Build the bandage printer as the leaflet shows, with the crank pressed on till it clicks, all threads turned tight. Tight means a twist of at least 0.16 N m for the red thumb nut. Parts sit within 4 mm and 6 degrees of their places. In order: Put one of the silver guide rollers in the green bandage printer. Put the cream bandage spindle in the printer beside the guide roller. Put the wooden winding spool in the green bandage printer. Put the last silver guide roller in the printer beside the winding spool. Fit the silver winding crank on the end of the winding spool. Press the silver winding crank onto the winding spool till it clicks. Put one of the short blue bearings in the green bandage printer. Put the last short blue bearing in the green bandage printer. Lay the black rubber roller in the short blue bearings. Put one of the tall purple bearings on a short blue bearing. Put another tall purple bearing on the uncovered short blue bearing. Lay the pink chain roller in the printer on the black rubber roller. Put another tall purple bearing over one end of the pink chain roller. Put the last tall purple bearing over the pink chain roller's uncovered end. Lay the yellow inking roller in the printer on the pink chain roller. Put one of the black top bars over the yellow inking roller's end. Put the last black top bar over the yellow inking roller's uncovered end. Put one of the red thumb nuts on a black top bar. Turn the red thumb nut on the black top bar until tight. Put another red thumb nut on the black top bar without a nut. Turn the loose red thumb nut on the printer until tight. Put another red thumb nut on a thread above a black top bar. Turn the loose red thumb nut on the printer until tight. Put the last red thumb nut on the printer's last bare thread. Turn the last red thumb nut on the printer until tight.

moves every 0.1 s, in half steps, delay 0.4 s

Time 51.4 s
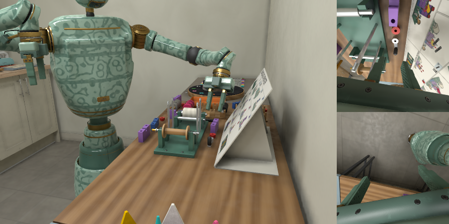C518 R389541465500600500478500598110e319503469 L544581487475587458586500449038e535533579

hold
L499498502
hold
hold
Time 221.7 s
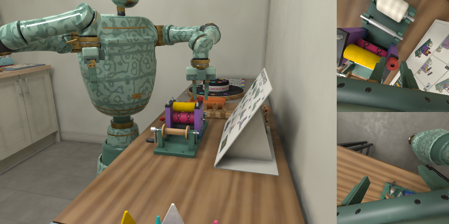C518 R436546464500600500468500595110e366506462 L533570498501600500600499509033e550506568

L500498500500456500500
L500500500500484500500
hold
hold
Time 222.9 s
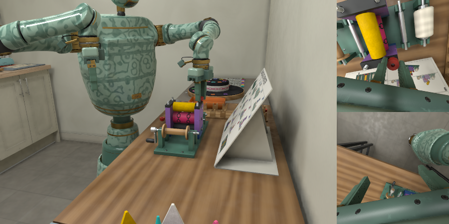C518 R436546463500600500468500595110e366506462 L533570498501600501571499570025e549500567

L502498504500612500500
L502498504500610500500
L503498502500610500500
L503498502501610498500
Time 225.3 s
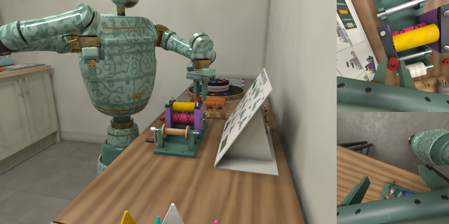C518 R436546464500600500468500595110e366506462 L532570499501600500435500576025e544534567

L502498501500470500510
L502498501500436500508
L502498501500410500500e510484504
L500500500500396500500
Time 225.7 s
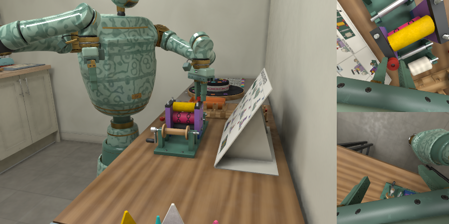C518 R436546464500600500468500595110e366506462 L532570498500600501446500584025e543535567

L497500501500390500500
L499498502500390500500
L500498500500390500500
L500498500500388500500
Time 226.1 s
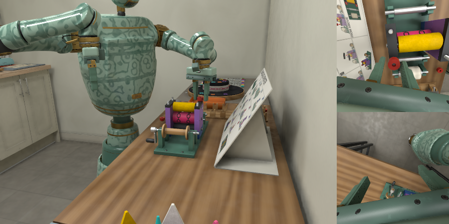C518 R436546464500600500468500595110e366506462 L533570499500600500412500548035e545533567

L499498502500388500500
L499498502500390500500
L500498500500390500500
L500500500500390500500
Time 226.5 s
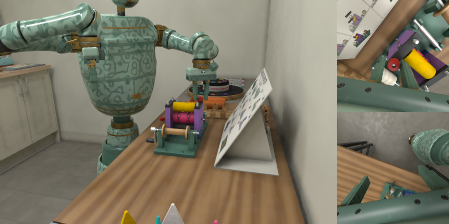C518 R436546464500600500468500595110e366506462 L533570498501600500405501468033e548527568

L500500500500388500500
L499498502500388500500e504480500
L499498502500390500500
L499498502500390500500
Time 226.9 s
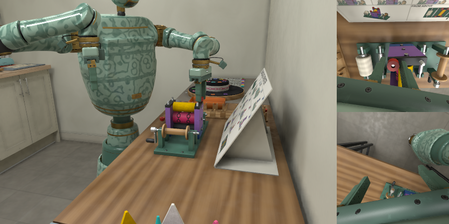C518 R436546464500600500468500595110e366506462 L533570498501600501450501414033e549521568

L500498500498390499500
L499498502500390500500
L499498502500390500500
L500500500500388500500
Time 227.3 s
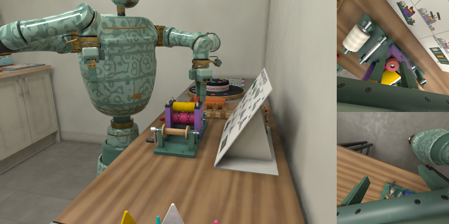C518 R436546464500600500468500595110e366506462 L533570499501600501539500408033e550516568

L500500500499388502500
L499498502499390502500
L499498502500390500500
L499498502500392500500
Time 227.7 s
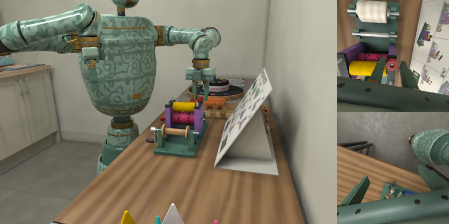C518 R436546464500600500468500595110e366506462 L533570499502600501594499466033e551510568

L500498500500404500500
L500500500500422500500
L499500502500454500500
hold
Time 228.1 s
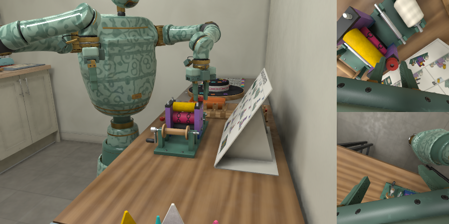C518 R436546464500600500468500595110e366506462 L533570499501600501589499546033e550504567

hold
L500498500
L500498500500502500483
L500500500500506500500
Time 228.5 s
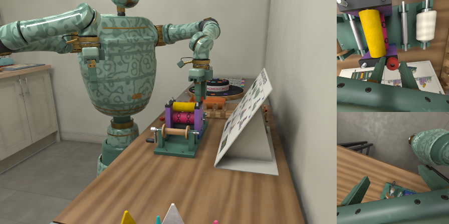C518 R436546464500600500468500595110e366506462 L533570498501600501559499581033e549500567

L499500502500514500500
L501500503500540500500
L501500503500570500500
L501500503500592500500
L501500503500606500500
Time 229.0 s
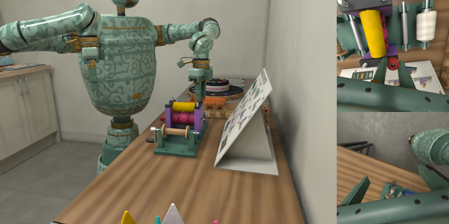C518 R436546464500600500468500595110e366506462 L533570498501600501559499581024e549500567

L501500503500612500500
L502500501500612500500
L503500502500612500500
L503500502500612500500
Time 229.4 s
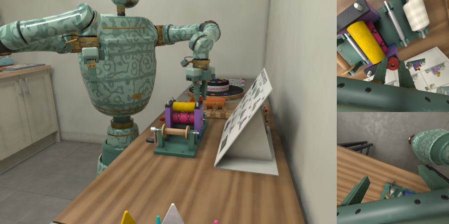C518 R436546463500600500468500595110e366506462 L533570498501600501584499554024e550504567

L503500502500612500500
L503500502500612500500
L503500502500612500500
L504498500498612499500
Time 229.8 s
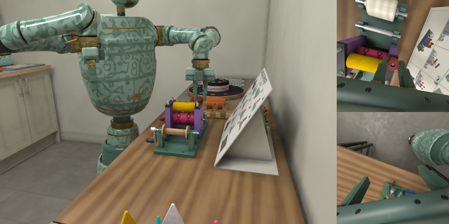C518 R436546464500600500468500595110e366506462 L533570498501600501597499475024e551510568

L504498500499612497500
L504498500499612497500
L504498500498612499500
L505498499500612500500
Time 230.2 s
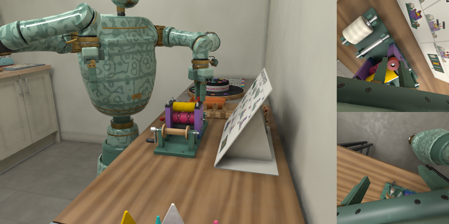C518 R436546464500600500468500595110e366506462 L532570498501600500547500412024e550517568

L505498499498612499500
L505498499498612499500
L504498498498612499500
L504498498498610499500
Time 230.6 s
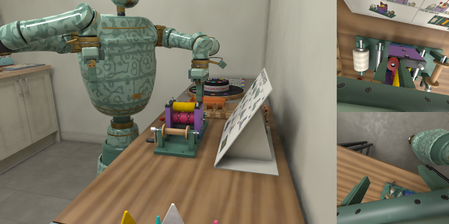C518 R436546464500600500468500595110e366506462 L532570499501600500466501406024e549522568

L504498498498598499500
L503498499498582499500
L503500502500550500500
L503500502
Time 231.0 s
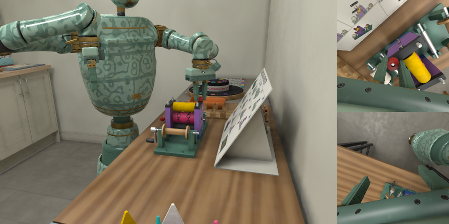C518 R436546464500600500468500595110e366506462 L532570499501600501404501471024e548527568

hold
hold
L503500502501522498500
L503500502501544498500
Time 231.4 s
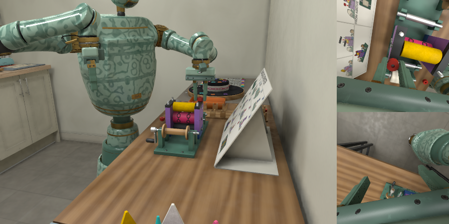C518 R436546463500600500468500595110e366506462 L532570498501600500403501525025e546531567

L504500500498552499500
L503500499498548499500
L504500500500532500500
L504500500500514500500
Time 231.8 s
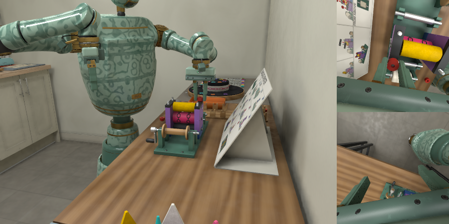C518 R436546464500600500468500595110e366506462 L532570498501600501406500534024e546531567

hold
hold
L504500500499502497517
hold
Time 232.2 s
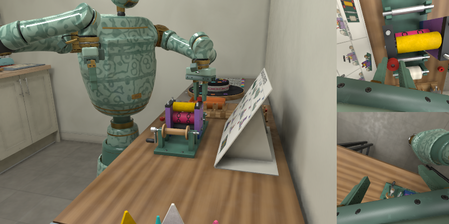C518 R436546464500600500468500595110e366506462 L532570498501600500420500560025e545533567

hold
hold
L497486501
L499464502
